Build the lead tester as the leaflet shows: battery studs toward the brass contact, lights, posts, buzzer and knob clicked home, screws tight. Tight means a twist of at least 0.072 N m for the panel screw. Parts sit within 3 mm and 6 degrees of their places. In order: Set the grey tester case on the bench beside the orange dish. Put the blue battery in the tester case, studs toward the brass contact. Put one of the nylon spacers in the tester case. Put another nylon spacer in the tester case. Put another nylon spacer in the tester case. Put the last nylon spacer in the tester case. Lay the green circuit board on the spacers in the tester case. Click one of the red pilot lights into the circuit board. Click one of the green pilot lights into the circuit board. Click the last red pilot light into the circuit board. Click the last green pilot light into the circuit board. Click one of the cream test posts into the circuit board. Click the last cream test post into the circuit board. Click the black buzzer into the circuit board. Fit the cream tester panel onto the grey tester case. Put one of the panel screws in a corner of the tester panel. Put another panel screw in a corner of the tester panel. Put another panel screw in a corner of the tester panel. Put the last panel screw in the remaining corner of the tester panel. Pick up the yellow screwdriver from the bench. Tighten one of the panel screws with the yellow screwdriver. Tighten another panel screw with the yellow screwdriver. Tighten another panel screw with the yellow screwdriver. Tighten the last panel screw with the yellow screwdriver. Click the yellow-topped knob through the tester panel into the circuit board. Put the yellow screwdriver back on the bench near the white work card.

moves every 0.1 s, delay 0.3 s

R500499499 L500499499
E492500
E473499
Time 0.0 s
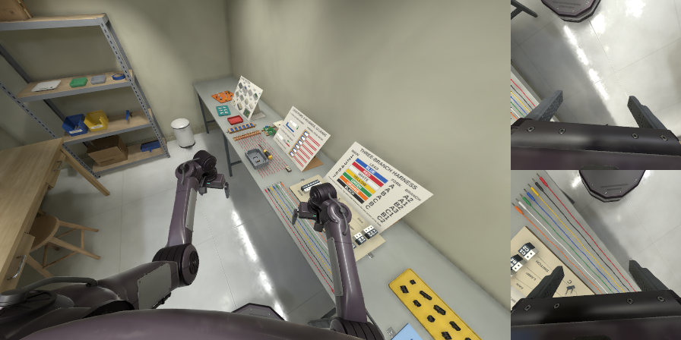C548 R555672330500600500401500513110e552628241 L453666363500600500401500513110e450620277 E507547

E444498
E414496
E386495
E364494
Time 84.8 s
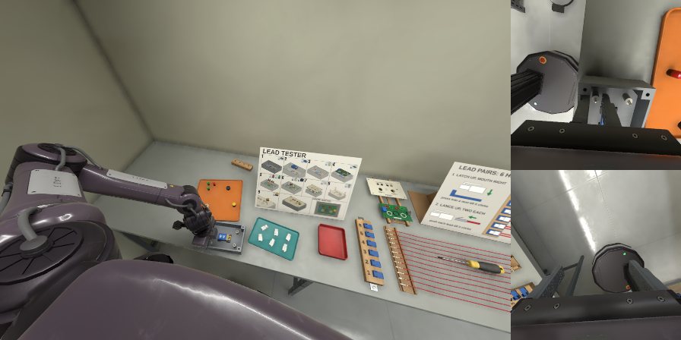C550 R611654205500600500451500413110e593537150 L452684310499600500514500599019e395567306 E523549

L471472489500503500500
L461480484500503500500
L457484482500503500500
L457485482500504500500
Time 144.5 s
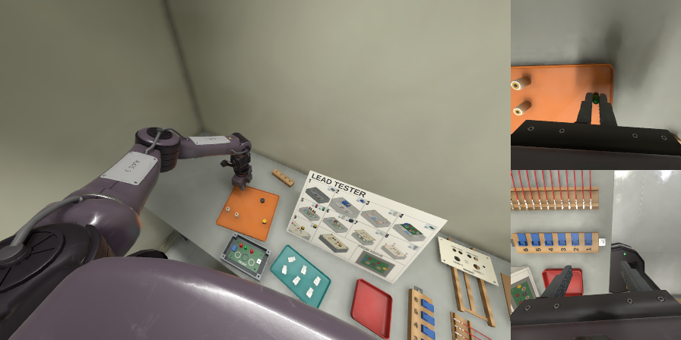C551 R611653210500600500455500411080e595536154 L484682369500600500545500589011e438574325 E520550

L508493455
L509499450
L509500449
L509500449
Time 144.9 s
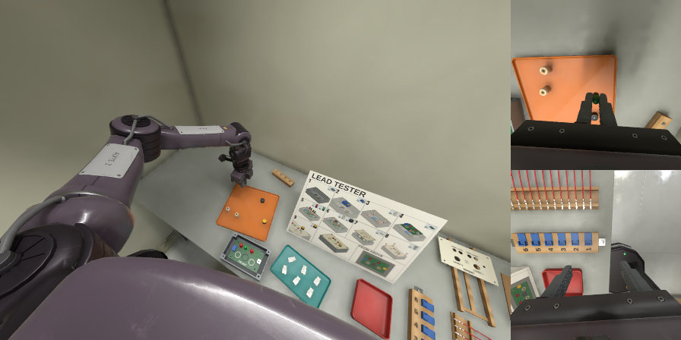C551 R611653210500600500455500411080e595536154 L486668361500600500545500589011e430566325 E520550

L510500450
L510500450
L510500449e506505501
L509500450e510505502
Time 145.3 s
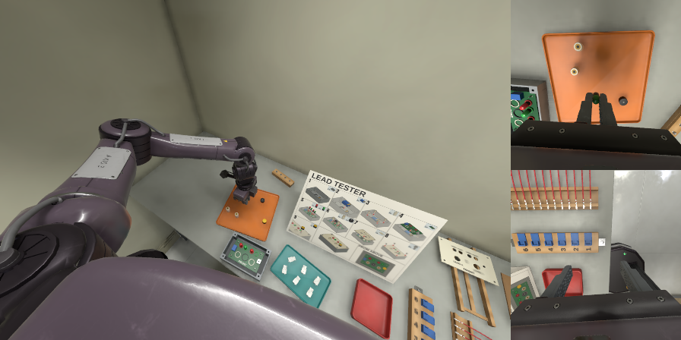C551 R611653210500600500455500411080e595536155 L491668339500600500545500589011e425568324 E520550

L509500451
L509500451
L509500453
L508502460e524502504
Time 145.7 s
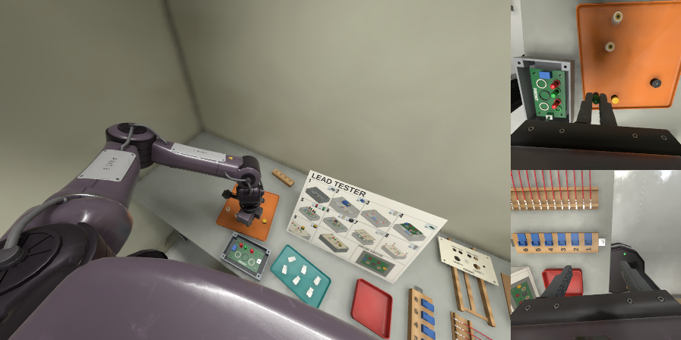C551 R611653210500600500455500411080e595536155 L495668317500600500545500589011e428571324 E520550

L505505469e523499504
L502507483e513502501
L500508493
L499505498
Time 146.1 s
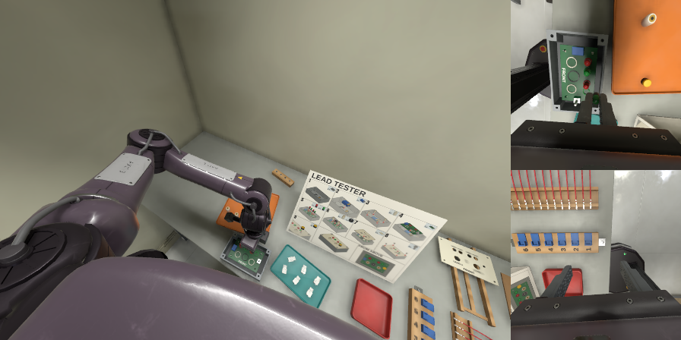C551 R611653210500600500455500411080e596536155 L500669295500600500545500589011e439575325 E520550

hold
hold
hold
L499504500
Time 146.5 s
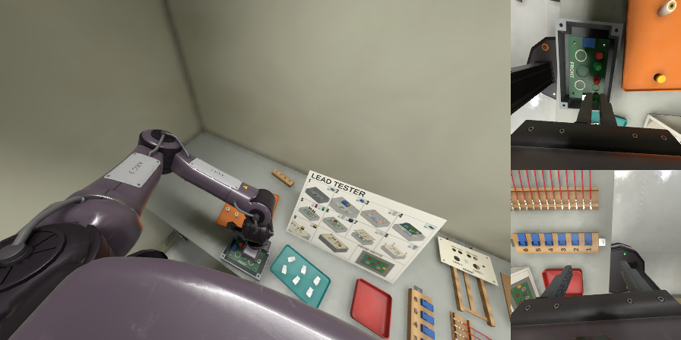C551 R611653210500600500455500411080e596536155 L500672292500600500545500589011e440576325 E520550

L499508500
L499512499
L499514499501500499500
L499513499
